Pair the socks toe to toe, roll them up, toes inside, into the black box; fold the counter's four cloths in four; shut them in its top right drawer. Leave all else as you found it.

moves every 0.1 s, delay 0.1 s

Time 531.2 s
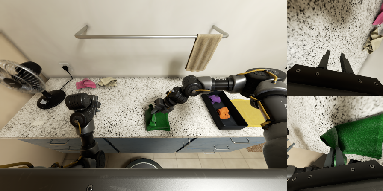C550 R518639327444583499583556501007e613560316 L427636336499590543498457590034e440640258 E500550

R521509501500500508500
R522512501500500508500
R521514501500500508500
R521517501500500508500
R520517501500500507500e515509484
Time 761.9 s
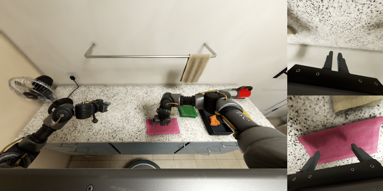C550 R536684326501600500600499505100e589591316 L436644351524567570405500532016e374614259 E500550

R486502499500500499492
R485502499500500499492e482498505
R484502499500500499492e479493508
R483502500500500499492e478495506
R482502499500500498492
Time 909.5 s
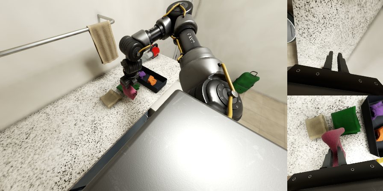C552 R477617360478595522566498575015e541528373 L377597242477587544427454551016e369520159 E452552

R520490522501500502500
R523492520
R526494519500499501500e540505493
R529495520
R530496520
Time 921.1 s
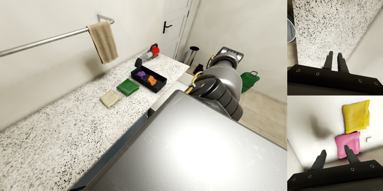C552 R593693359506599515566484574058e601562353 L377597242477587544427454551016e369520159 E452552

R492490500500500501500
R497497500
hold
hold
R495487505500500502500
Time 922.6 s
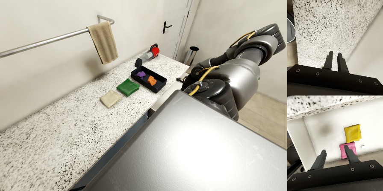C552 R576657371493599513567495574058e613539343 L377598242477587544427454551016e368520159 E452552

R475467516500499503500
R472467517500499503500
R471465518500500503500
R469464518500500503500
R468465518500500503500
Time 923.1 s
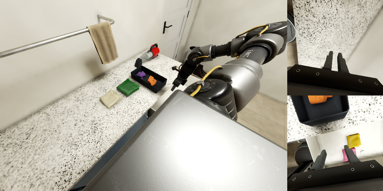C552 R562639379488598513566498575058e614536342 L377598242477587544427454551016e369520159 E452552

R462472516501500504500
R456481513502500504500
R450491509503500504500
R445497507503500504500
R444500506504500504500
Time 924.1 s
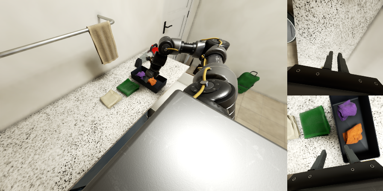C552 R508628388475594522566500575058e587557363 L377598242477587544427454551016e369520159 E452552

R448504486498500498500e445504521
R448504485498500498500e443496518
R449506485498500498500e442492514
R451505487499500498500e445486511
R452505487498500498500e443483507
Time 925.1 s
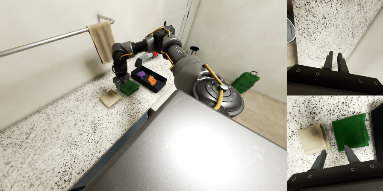C552 R458635373485598516566497575058e527549374 L377597242476587544427454551016e369520159 E452552

R468514483498502493500e446497484
R468512484499501493500e446500481
R469512484499501493500e449503478
R470512484499501493500e450500474
R471511485499501494500e454502473
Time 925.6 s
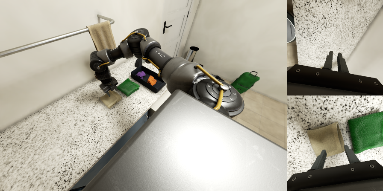C552 R441642364499599513568491573058e499549364 L377597242476587544427454551016e369520159 E452552

R472510485499501494500e456505470
R473511485499501494500e456506466
R474510487499501495500e459506464
R484506492500501497500e475506476 Le499504499
hold
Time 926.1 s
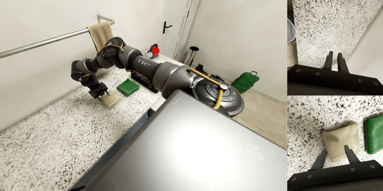C552 R426648357510599511568485572058e473552345 L377598242477586544427454551016e369521159 E452552

R501500500500500500500
R501499501
hold
hold
hold
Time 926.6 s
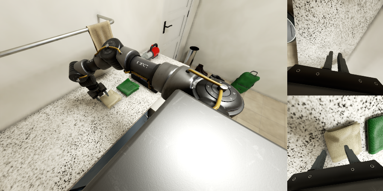C552 R426648356510599511568485572058e473552344 L377597242476587544427454551016e368521159 E452552

hold
R501504499
R501509498500499500500
R501513497
R500514497500499500500
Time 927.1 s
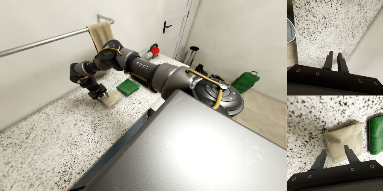C552 R426650356511599511567485572058e473553344 L377597242477587544427454551016e368521159 E452552

R500515497
R501515498
R501513499
R500511500
R500507500
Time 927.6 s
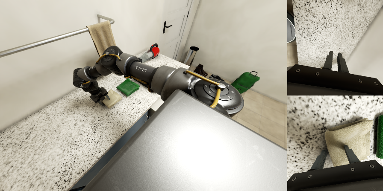C552 R426658355511599511567484573058e472559342 L377597242477587544427454551016e368521159 E452552

hold
hold
hold
R502501502500500500492
R505501505
R506501507
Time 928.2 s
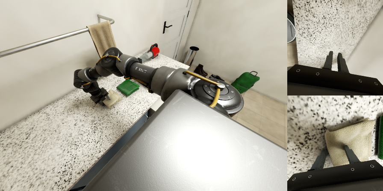C552 R426659355511599512567484573057e472560342 L377597242477587544427454551016e369521159 E452552

R506501507
R507501506499500500492
R507502506
R504502504500500500492
hold
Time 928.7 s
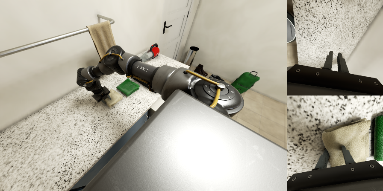C552 R429659358511599511566484573041e474559345 L377597242477587544427454551016e368521159 E452552

R500502500500500501492
R500502500
R500502500499500500492
hold
R500503499499500500492
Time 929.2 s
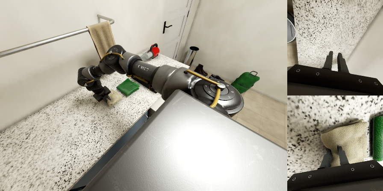C552 R430658359511599512567484573021e475559346 L377597242477587544427454551016e368521159 E452552

hold
R500503500500500500493
hold
hold
R499503500499500501500
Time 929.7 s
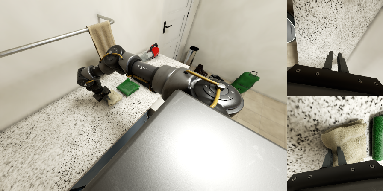C552 R430658359511599512566483573015e474559346 L377597242477586544427454551016e368521159 E452552

R500499501499500501494
R502491503
R504484505
R505478506
R506475506500500501495
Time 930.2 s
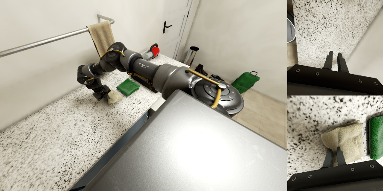C552 R431655360510599512567485573012e476556348 L377597242477587544427454551016e369521159 E452552

R509473506501500502500
R510472506501500504500
R511470507501500505500
R512470507501500506500
R514470507502499506500
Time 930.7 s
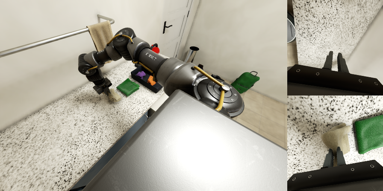C552 R435640363505599513567487573011e486545357 L377597242477587544427454551016e369521159 E452552

R515471506502499507500
R517474505502499507500e532479515
R517477504501499506500
R516479503501499506500
R515481503501499506500
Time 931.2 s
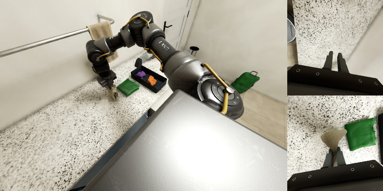C552 R443626366492598517567493574011e503534365 L377597242477587544427454551016e368521159 E452552

R514483503501499505500
R511487503501499504500
hold
hold
hold
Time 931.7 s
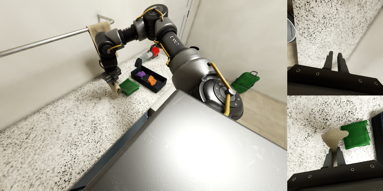C552 R449618368484597519567497575011e515530369 L377597242477587544427454551016e368521159 E452552

R500500500
hold
hold
hold
hold
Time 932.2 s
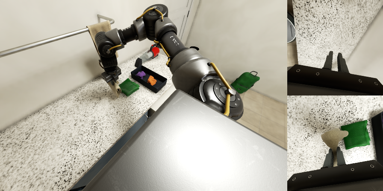C552 R449618368484597519567497575011e515530369 L377597242477587544427454551016e368521159 E452552

hold
hold
hold
hold
hold
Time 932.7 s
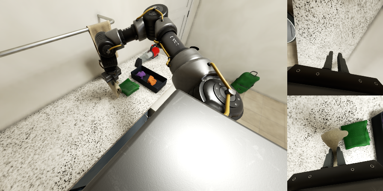C552 R449618368484597519567497575011e515530369 L377597242477587544427454551016e369521159 E452552

hold
hold
hold
hold
R502499500
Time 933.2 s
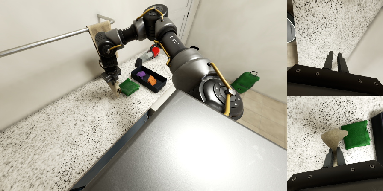C552 R449618368484597519567497575011e515530369 L377597242477587544427454551016e369521159 E452552

R511497504500500501500
R521495509501500503500
R527495511501499503500
R528494511501499503500
R528494511501500503500
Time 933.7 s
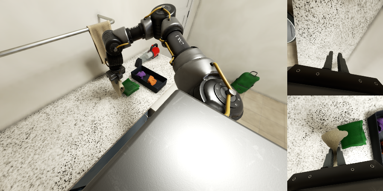C552 R456617371481596520566498575011e525530372 L377597242477587544427454551016e369521159 E452552

R527494511501500503500
R528494511501500503500
R530494511501500503500
R532494511501499503500e540501498
R532495511501499502500
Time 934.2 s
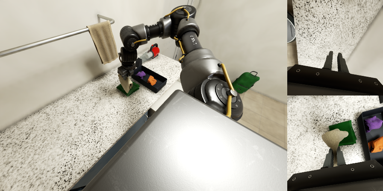C552 R472614377476595522566500575011e545531374 L377597242477587544427454551016e369521159 E452552

R533495510
R535496509
R536496510
R538497510
R540497510
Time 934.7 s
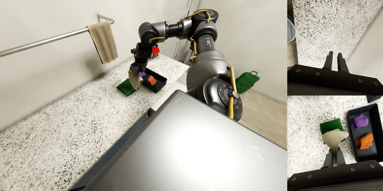C552 R490611382474594522566500575011e567534371 L377597242477587544427454551016e369521159 E452552

R541497509
R542498508
R543499507
R544500506
R545500506
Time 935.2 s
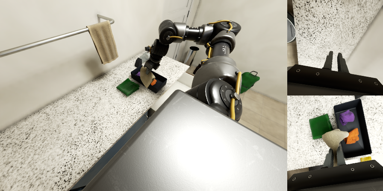C552 R512610387474594522566500575011e589541363 L377597242477587544427454551016e369521159 E452552

R547500507
R547501507
R546503505500501499500
R547505502500501497500e526510476
R547510495500501494500e523501477
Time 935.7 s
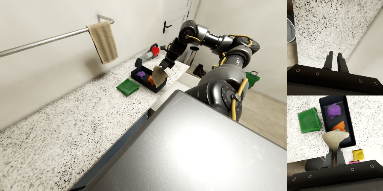C552 R536611391474594522566500575011e607552350 L377597242477587544427454551016e368521159 E452552

R546515488500501491500e520495479
R544518484500501490500e519491479
R545519484499502490500e518488479
R545518485499502490500e516483478
R544518485500502491500e515479478
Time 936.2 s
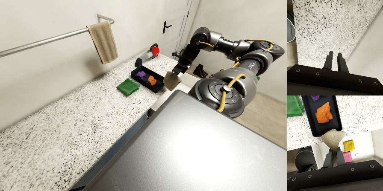C552 R563619385491597522567490573011e620547335 L377597242477587544427454551016e368521159 E452552

R540520483501501491500e510476482
R535523481501501491500
R527527480502501492500
R523531479503501492500
R521531478504501492500
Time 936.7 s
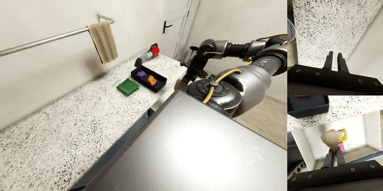C552 R580630376505597523566479572011e624540329 L377597242477587544427454551016e369520159 E452552

R520530478504500493500
R520529478503500493500e503505495
R519528479503501494500
R518527481503501494500
R517527482503500494500
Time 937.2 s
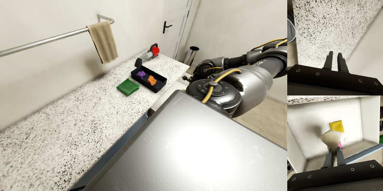C552 R591647365518594529564466569011e625542327 L377597242477587544427454551016e368520159 E452552

R512529484503500495500
R508530487502500496500
R504531490501500497500e482509530
R503530492501500497500e473508538
R502529492501500497500e470512540
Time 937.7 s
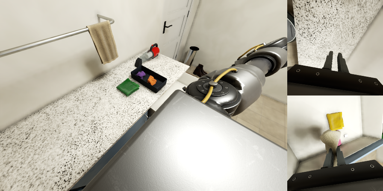C552 R597663357526591533561459568011e620547335 L377597242477586544427454551016e368520159 E452552

R501529493501500498500e469518535
R501529492501500498500
R502529492501500498500
R502528492501500498500e475529517
R501526493501500498500e482528510
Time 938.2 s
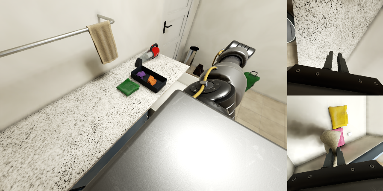C552 R598679353529589534559455567011e604557352 L377597242477587544427454551016e368521159 E452552

R501516494
R500505498
hold
hold
hold
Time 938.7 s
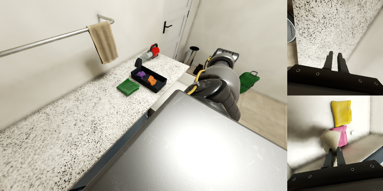C552 R599686351531589535559454567011e599565355 L377597242477587544427454551016e368521159 E452552

hold
hold
hold
hold
hold
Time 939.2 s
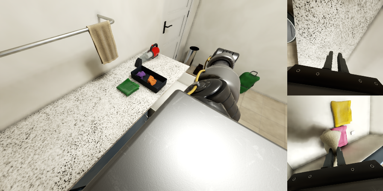C552 R599686351531589535558454567011e599565355 L377597242477587544427454551016e368521159 E452552

hold
hold
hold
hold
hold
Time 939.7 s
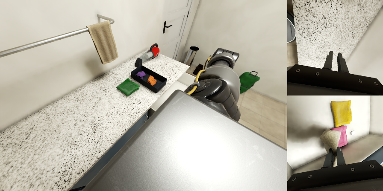C552 R599686351531589535558454567011e599565355 L377597242477587544427454551016e368521159 E452552

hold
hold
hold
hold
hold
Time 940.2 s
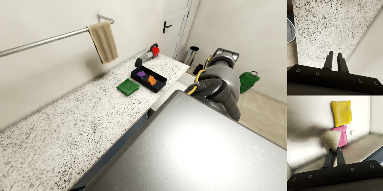C552 R599686351531589535558454567011e599565355 L377597242477587544427454551016e368521159 E452552

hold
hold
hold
R501505500503500497500
R502510500505500496500
R502513500506500495500e488524502
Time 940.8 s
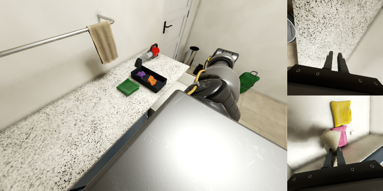C552 R599686351532588536558452566011e598566355 L377597242477587544427454551016e368521159 E452552

R502514498506500494500e491525499
R499515494505500495500e491527497
R494516490
R490516486
R487516483499500501500
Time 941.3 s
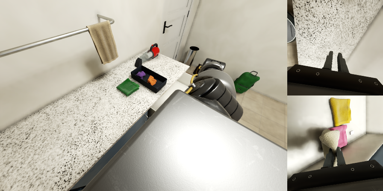C552 R598694349538582543554443562011e592579355 L377597242477587544427454551016e368520159 E452552

R488515485496500503500
R490513488494500505500
R492512490493500506500
R493510492493500507500
R494509493493500506500
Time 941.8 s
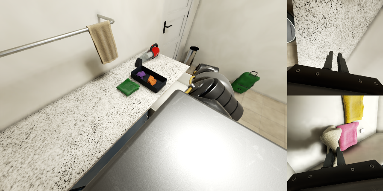C552 R593702342533587537557451565011e589585354 L377597242477587544427454551016e368521159 E452552

R495508494494500506500
R495507495494500506500
R496505495495499505500
R497503497497500503500
hold
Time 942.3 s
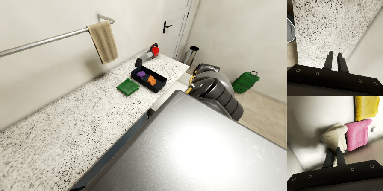C552 R590706339524593527561464570011e590584354 L377597242477587544427454551016e369521159 E452552

R499500500499500500500
R500500500
hold
hold
hold
R500500500499500501500
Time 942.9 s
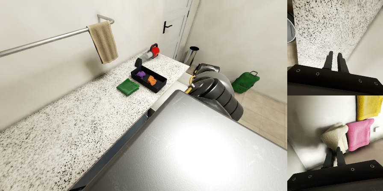C552 R590707339523594526562465571011e590584354 L377597242477587544427454551016e368521159 E452552

R499502499498500502500
R498505497497500503500
R496508495495500504500
R495509494494500505500
R494510493493500506500
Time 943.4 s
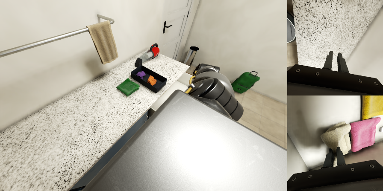C552 R589709337519596521563472572011e590584354 L377597242477587544427454551016e368521159 E452552

R494511493493500507500
R494512494493500507500
R495512495493500507500
R496511495493500506500
R496509495494500505500
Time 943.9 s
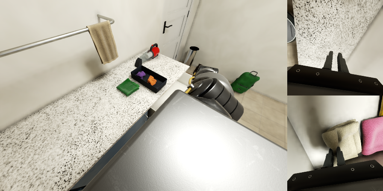C552 R586715334507599509566489575011e589587353 L377597242477587544427454551016e368521159 E452552

R497506496496500504500e503503496
R499502498498500502500
R500500500
hold
hold
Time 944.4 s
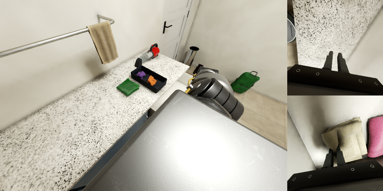C552 R585718333503600504566495575011e590588352 L377597242477587544427454551016e368521159 E452552

hold
hold
R500503500
R500505500
hold
hold
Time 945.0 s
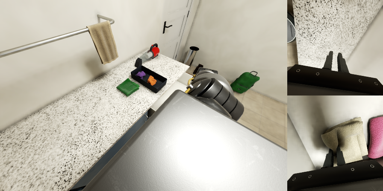C552 R585719333503600504566495575011e589589352 L377597242477587544427454551016e368521159 E452552

hold
hold
R500501499500500500531
hold
hold
R500500500
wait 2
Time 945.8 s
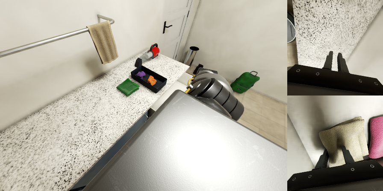C552 R585719333503600504566495575042e589590352 L377597242477587544427454551016e368521159 E452552

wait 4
R499491499
R498481499499500500500
R498476500499500501500
R497475502
R496475508500500501500
